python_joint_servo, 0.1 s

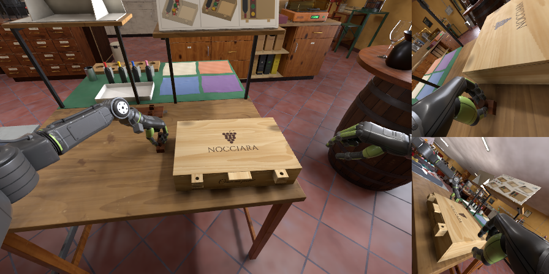R joints -45 75 47 98 -36 52 109, 420 -414 176, 39 41 -83, 58 59 56, 14, tips 15 26 124, 15 67 126, 6 43 74, -10 40 66, -21 39 60. L joints 81 26 -89 54 105 -50 -34, 646 124 47, 0 -1 -100, -59 81 -1, 13, tips 16 -33 124, 24 -61 125, 6 -60 125, -10 -42 56, -22 -41 51. Torso joints 371. Base. Head -6 42. Camera 105 -11 546, 74 -8 -67, -10 -99 0
right.servo_j([-0.788, 1.307, 0.823, 1.714, -0.633, 0.915, 1.898])
right.gripper.move(0.014)
right.move_thumb(0.015, 0.026, 0.124)
right.move_index(0.015, 0.067, 0.126)
right.move_middle(0.006, 0.043, 0.074)
right.move_ring(-0.010, 0.040, 0.066)
right.move_little(-0.021, 0.039, 0.060)
left.servo_j([1.406, 0.455, -1.549, 0.948, 1.832, -0.871, -0.593])
left.gripper.move(0.013)
left.move_thumb(0.016, -0.033, 0.124)
left.move_index(0.024, -0.061, 0.125)
left.move_middle(0.006, -0.060, 0.125)
left.move_ring(-0.010, -0.042, 0.056)
left.move_little(-0.022, -0.041, 0.051)
torso.move(0.371)
base.move(0.000, 0.000, 0.000)
head.move(-0.103, 0.734)

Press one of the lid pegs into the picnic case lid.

right.gripper.move(0.015)
right.move_little(-0.021, 0.040, 0.060)
left.servo_j([1.408, 0.455, -1.548, 0.949, 1.832, -0.872, -0.593])
left.gripper.move(0.000)
left.move_thumb(0.016, -0.053, 0.117)
left.move_index(0.022, -0.052, 0.122)
left.move_middle(0.005, -0.049, 0.120)
left.move_ring(-0.010, -0.041, 0.057)
left.move_little(-0.021, -0.040, 0.052)
